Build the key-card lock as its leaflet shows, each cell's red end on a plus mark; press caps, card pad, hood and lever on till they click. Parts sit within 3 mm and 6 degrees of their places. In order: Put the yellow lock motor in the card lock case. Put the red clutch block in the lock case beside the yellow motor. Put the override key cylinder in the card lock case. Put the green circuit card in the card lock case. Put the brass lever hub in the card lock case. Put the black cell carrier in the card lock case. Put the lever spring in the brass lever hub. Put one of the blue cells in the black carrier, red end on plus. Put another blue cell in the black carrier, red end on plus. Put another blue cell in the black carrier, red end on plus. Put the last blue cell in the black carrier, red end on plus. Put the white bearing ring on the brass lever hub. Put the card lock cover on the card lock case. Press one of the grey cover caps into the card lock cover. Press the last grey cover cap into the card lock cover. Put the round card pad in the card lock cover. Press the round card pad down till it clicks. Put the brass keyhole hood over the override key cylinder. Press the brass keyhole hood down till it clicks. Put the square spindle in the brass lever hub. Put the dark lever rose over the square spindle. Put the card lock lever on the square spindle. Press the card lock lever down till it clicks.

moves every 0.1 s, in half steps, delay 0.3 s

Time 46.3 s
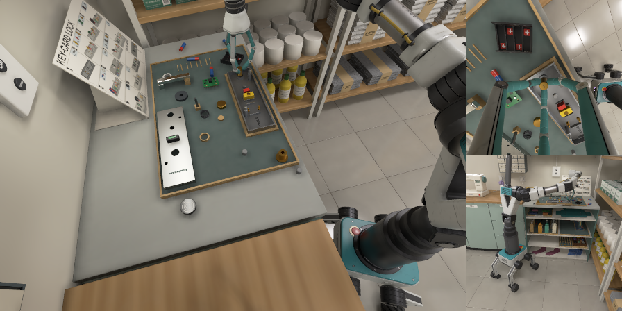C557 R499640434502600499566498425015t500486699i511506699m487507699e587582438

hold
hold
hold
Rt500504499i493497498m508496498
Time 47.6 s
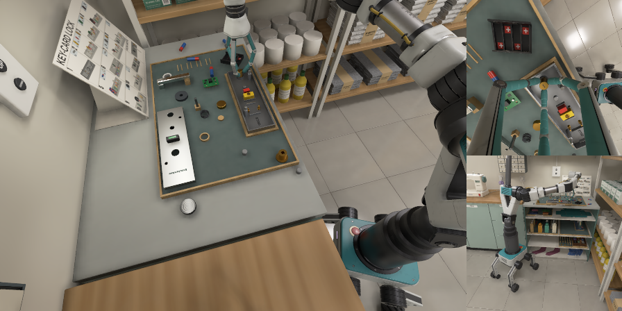C557 R500643434502600499566498425021t500482699i513508700m484509700e587583439

R503488497t500500501i500499500m501500500
R503472497m501500500
R490458496500488500500i499500500
R470452490499466501500
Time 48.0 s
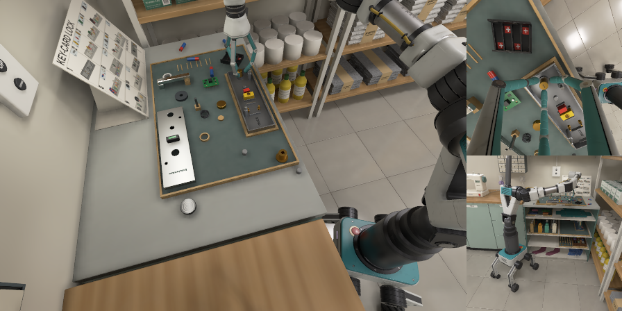C557 R500643433502600499566498425027t500481699i518510700m483510700e587583439

R448460485499442501500
R432472481500424503500
R425486479501416501500
R422494479503412503500
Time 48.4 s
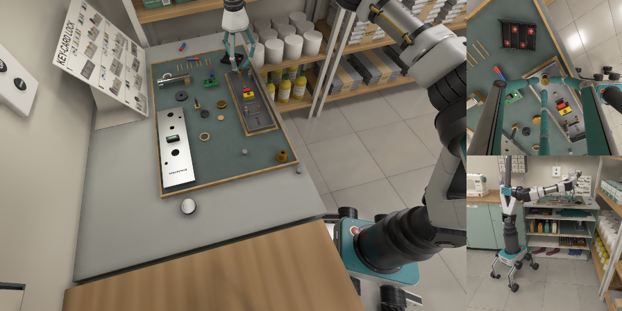C557 R498637433501600499572498431026t500481700i517510700m483510700e585581437

R422506479501410501500
R423516478501410504500
R436526482500424503500
R457534486501448504500
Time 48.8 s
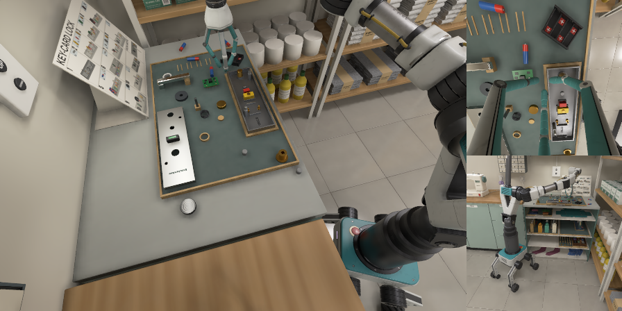C557 R484634430501600499596498473026t500481700i517510700m483510700e572579428

R479528493501472501500
hold
hold
R503498497
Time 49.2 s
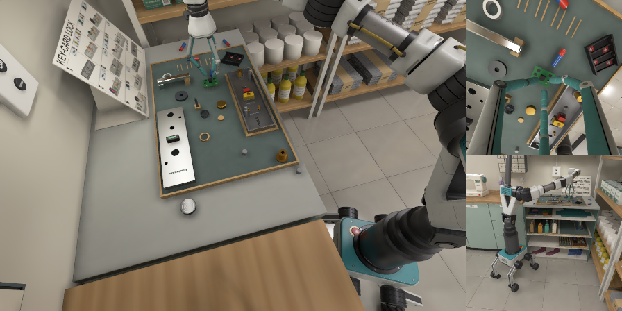C557 R472639427501600499598500520026t500481700i517510700m483510700e560581418

hold
hold
hold
hold
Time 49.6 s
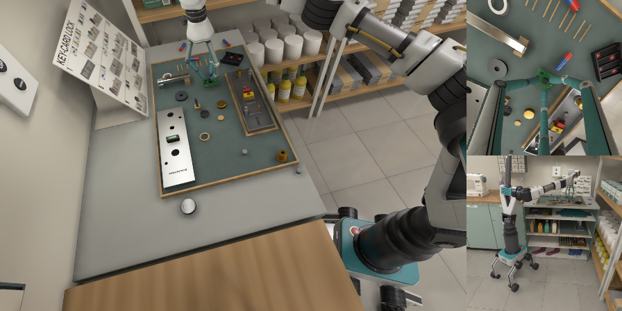C557 R471641427501600500597500525026t500481700i517510700m483510700e559582417

hold
R506498497
hold
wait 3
R501506496
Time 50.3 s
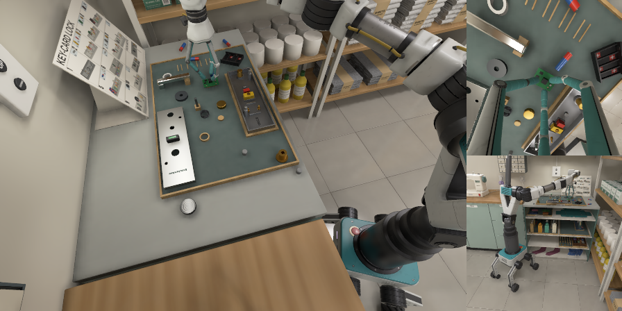C557 R471641427500600500597500525026t500481700i517510700m483510700e560582418

R501516496
R503522497
R503518497
R503510497
hold
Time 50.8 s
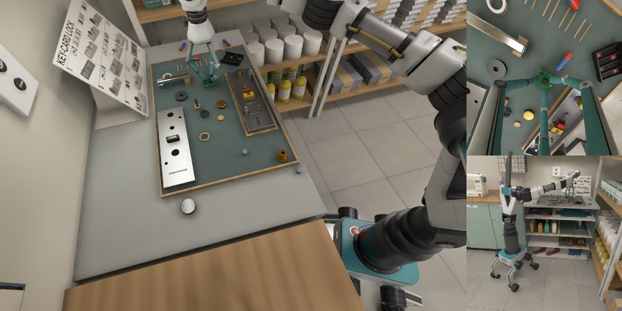C557 R471642427500600500597500525026t500481700i517510700m483510700e560583418

hold
Rt500504500i497498500m503498500
Rt500506500i495497500m505497500
Rt500506500i495497500
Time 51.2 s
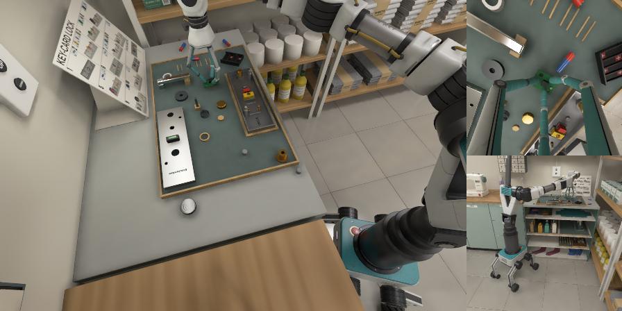C557 R471645427501600500597500525026t500481700i517510700m483510700e560584418

Rt500506500i495497500m505497500
Rt500506500i499499500m501500500
Rt500502499i497499499m502499499
Rt500504498i491495497m508496497
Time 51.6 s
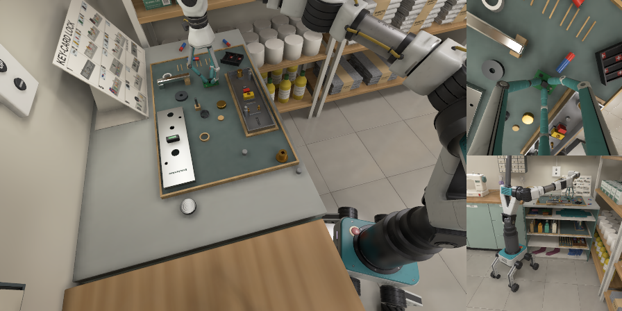C557 R471645427500600500597500525016t500487700i513508700m487507700e560584418

Rt500504498i490495496m510495496
R503496497
R503488497i491497497
R503480497i492498497m508497497
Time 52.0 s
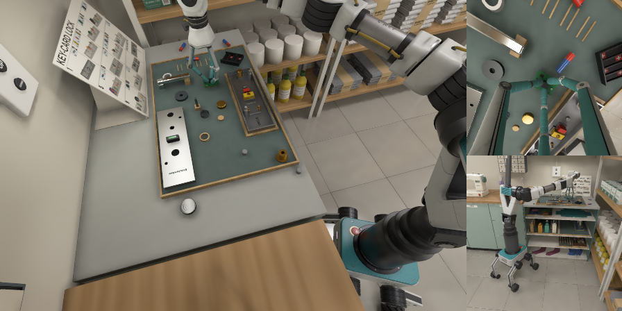C557 R471645427500600500597500525012t500490699i512506700m488506700e560584418

R503470497
R503468497
R503476497
R503486497
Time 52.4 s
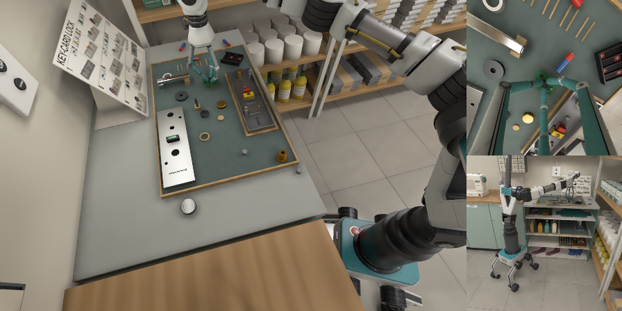C557 R471644427500600500597500525010t500491699i511506700m488506699e560584418

R503494497501500501500t500503499m508498498
hold
hold
Ri491498497m509497497
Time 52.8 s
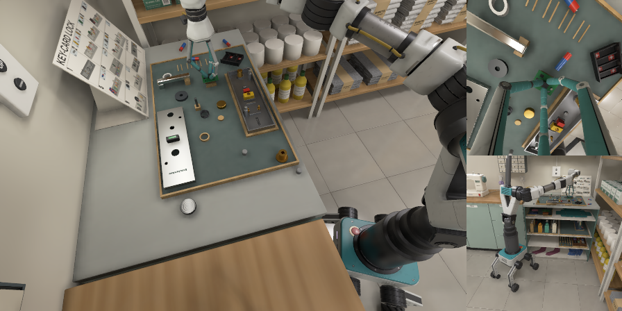C557 R471640427500600500597500525011t500491699i511506699m488506699e559582417

R504494496
R511482491
R520470483
R541464464e530482527
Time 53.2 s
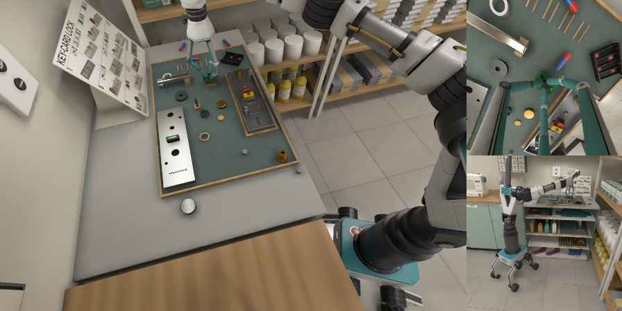C557 R471640427500600500597500525011t500491699i511506699m488506700e560582417

R560466444499500499500e550482541
R579474431
R587484426
R590492420500500497500t500502499m509498497
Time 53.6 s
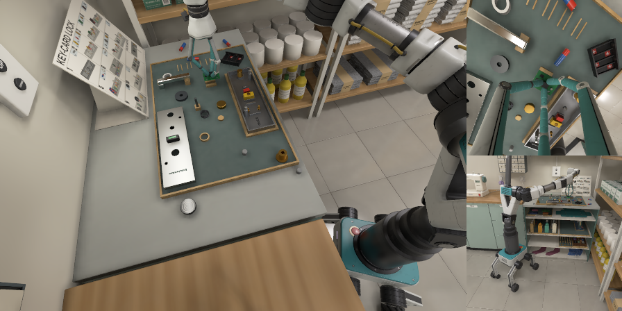C557 R474636425500600500597500525011t500491699i511506699m488506699e563580420

R593496417499500496500
R591500419
R587506423499500496500i491498497
R577518430m510498497
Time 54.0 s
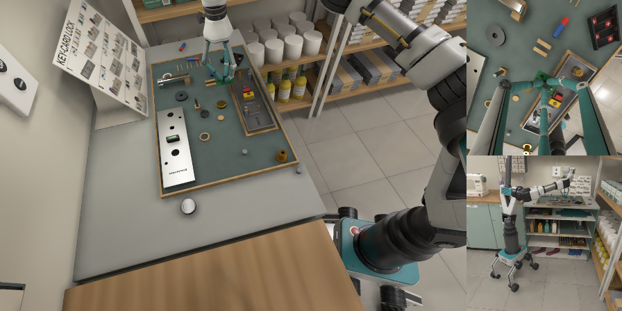C557 R488633412500600501597500525011t500491699i511506699m488506699e575578430

R566526439
R544536461
R522536480e509514508
R507526493
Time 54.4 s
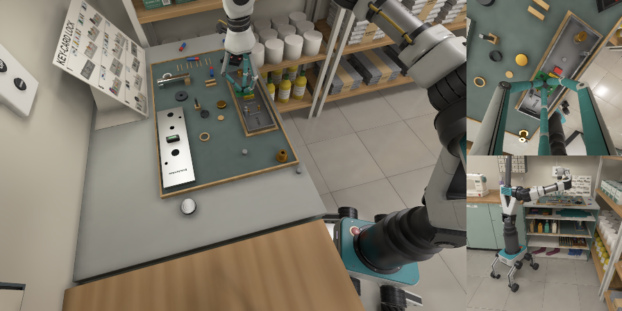C557 R504635399501600501597499525011t500491699i511506699m488507699e582579435

R501512496499500499500t500501500
hold
hold
hold
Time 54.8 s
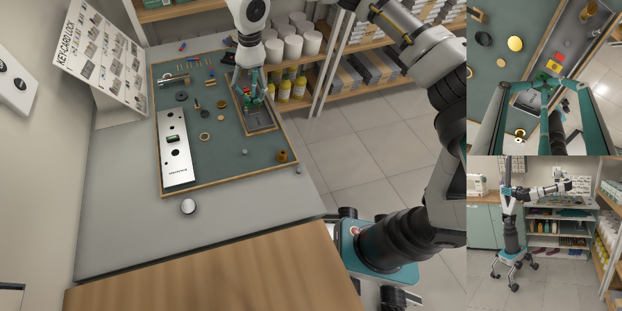C557 R509641394502600500597498525011t500491699i511507699m489507699e585581437

hold
R501496499
R500496500
hold
R500498497
hold
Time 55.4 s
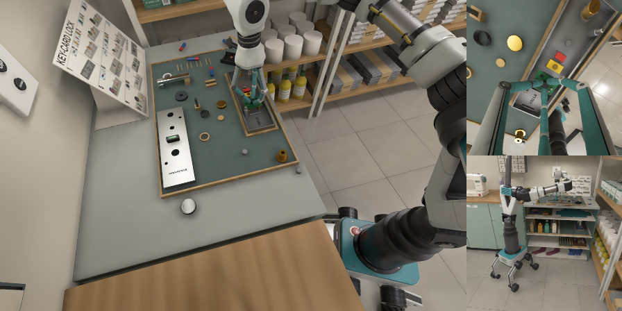C557 R509642394502600500597498525011t500491699i511506699m489507699e585581437

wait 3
R501500496
R501504496
R501508496
R501512496
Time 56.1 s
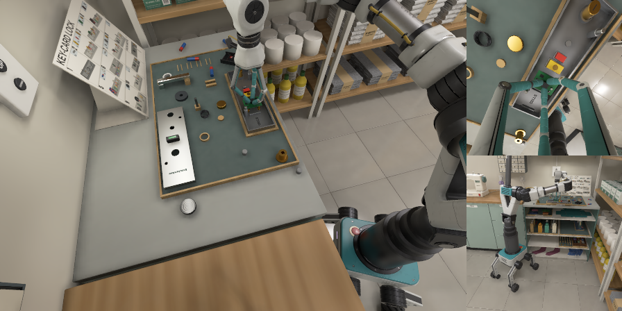C557 R509642394502600500597498525011t500491699i511506699m489507699e585581437

R503514497
R501510499
R501504499
hold
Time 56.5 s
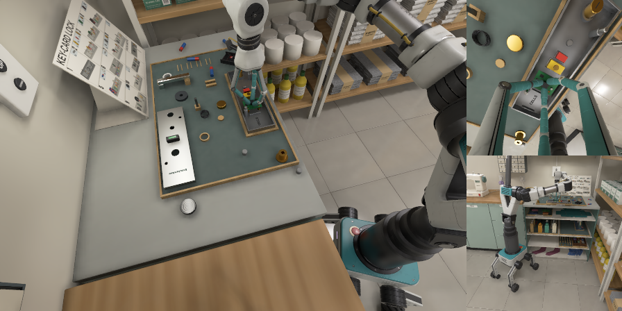C557 R509643394502600500597498525011t500491699i511506699m489507699e584582437

hold
Ri493498498m507498498
Rt500501500i498499499m502499499
Rt500499500i501500500m499500500
Rt500498500i501501500m499501500
Rt500498500i501501500m499501500
Rt500497500i502502500m498502500
Rt500494500i504503500m496503500
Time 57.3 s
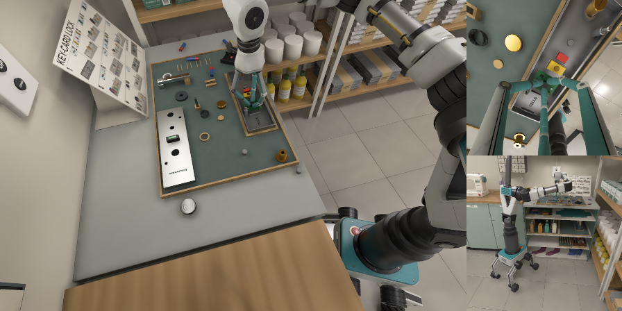C557 R509645394502600500597498525013t500490699i513507700m487507700e584583437

Rt500494500i503502500m497502500
Ri501501500m499500500
hold
R501494496t500496500i502501500m498501500
R501480496t500491500i507504500m493504500
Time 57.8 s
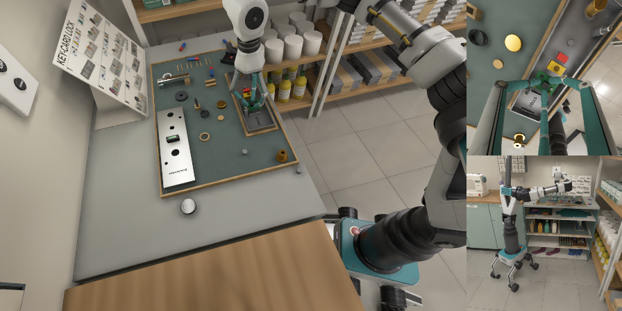C557 R509645394502600500597498525024t500483699i516509700m484510700e584583437

R503462491501498501500
R510442476501492501500
R519432457500484500500m499501500
R529436430500474500500
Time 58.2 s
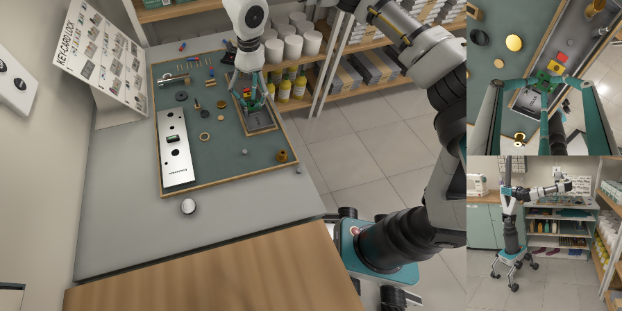C557 R509643394502600500597498525035t500476699i520512700m479512700e584582437

R539452412500466500500e483476483
R543470399500462500500e483478483
R544480395499460501500
R544490395499460501500
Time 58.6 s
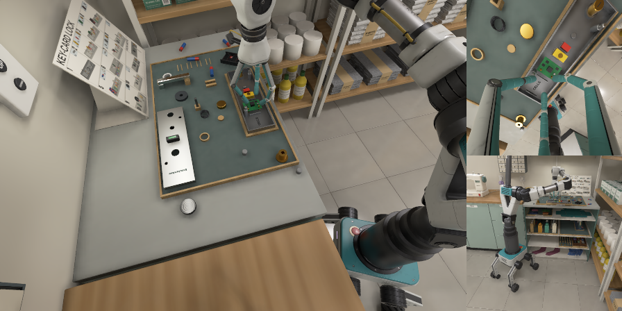C557 R512633386502600500593498536041t500473699i523514700m477513700e583578435

R543498394499458501500
R546506394500458500500
R546512394499460499500
R542524401499462499500
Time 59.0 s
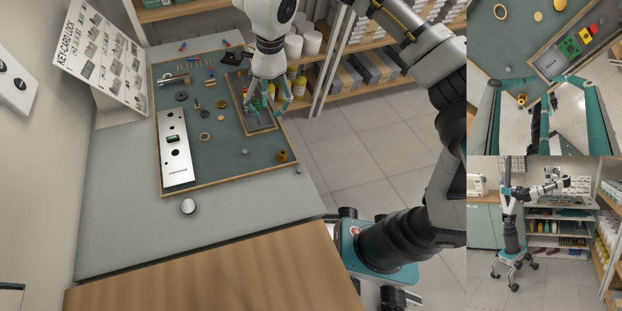C557 R520630367500600501582499558041t500473699i523514700m477513700e579574431

R536536412497468500500e464506473
R526542439499476501500
R518540464
R508524486
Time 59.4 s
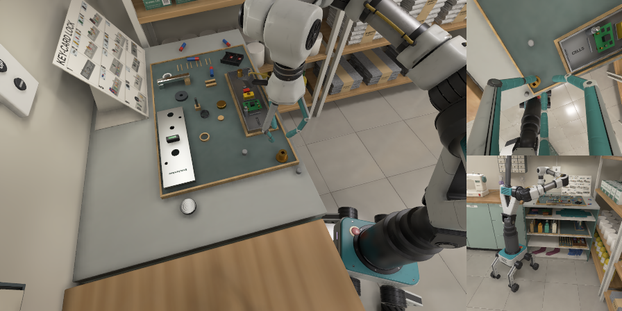C557 R527633349500600501565499576041t500473699i523514700m477513700e571573425

R504512493499498499500
hold
R500498497
hold
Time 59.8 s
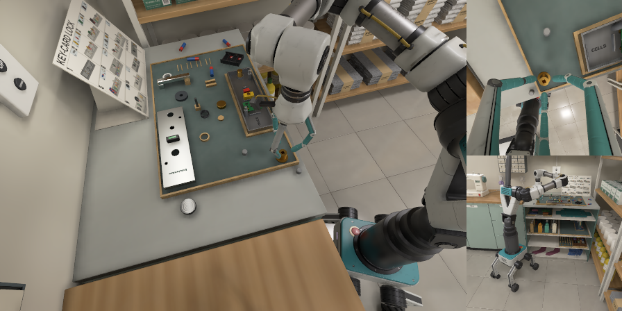C557 R530639343500600500558500581041t500473699i523514700m477513700e567575423

R501500499
R501510499
R501522499
R501528499
R501526499
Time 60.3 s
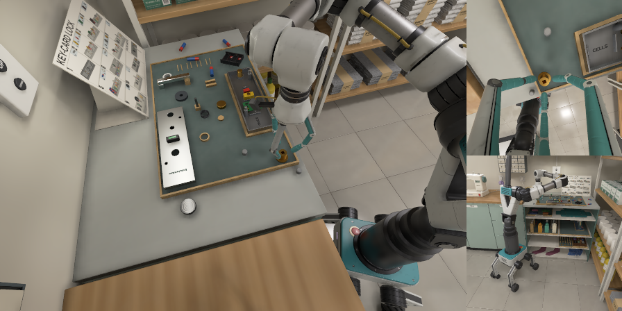C557 R530640343500600500558500582041t500473699i523514700m477513700e567575423

R503516497
hold
hold
Rt500502500i497498500m503498500
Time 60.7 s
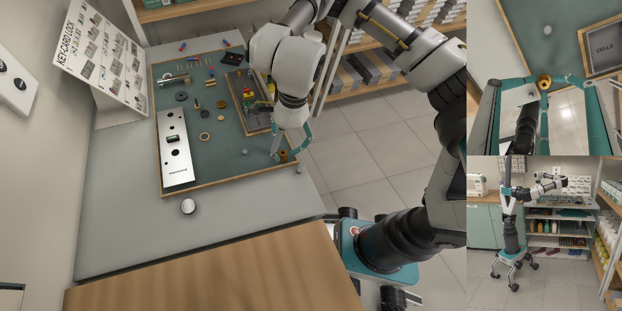C557 R530644343500600500558500582041t500473699i523514700m477513700e567578423

Rt500504500i495497500m505497500
Rt500504500
Rt500504500i495497500m505497500
Rt500504500i495497500m505497500
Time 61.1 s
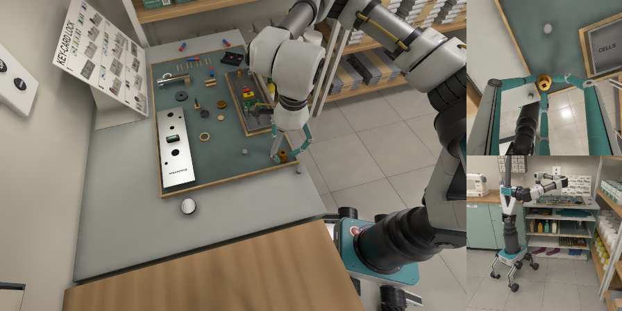C557 R530645343500600500558500581037t500475699i521513700m479512700e567578423

Rt500504500i495497500m505497500
Rt500504500i495497500m505497500
Rt500504500i499499499m500500499
Rt500501500m500500499
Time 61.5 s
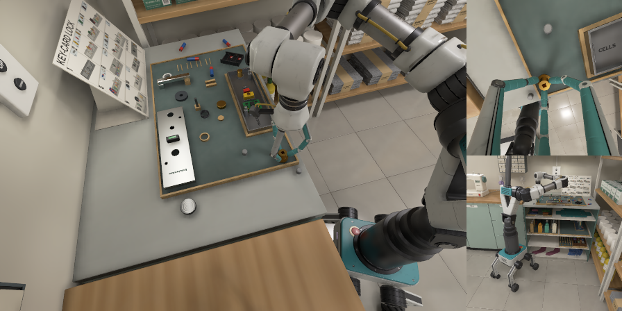C557 R530645343500600500558500582024t500480699i515509700m485509700e567578423

Rt500503499i493496498m507496498
Rt500507498i487493496m513493496
Rt500509497i486492495m514492495
R500496497i486493495
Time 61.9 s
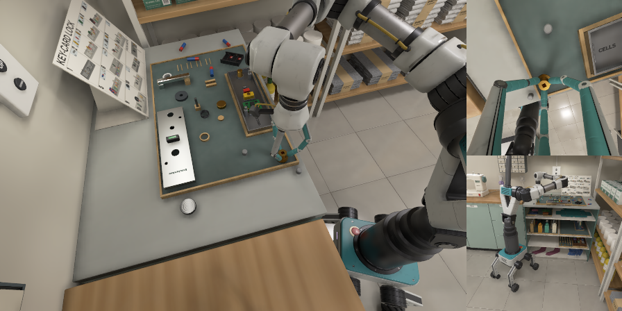C557 R530645343500600500558500581022t500483700i515508700m485508699e567578423

R500490497m514493495
R501482499t500509497
R503472497i486493495
R503468497i485492495
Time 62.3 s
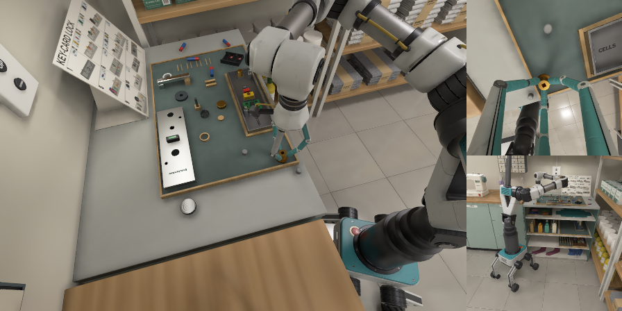C557 R530645343500600500558500581019t500483699i513507700m487507699e567578423

R503474497m515492494
Rt500509497i484492494
R500494497
hold
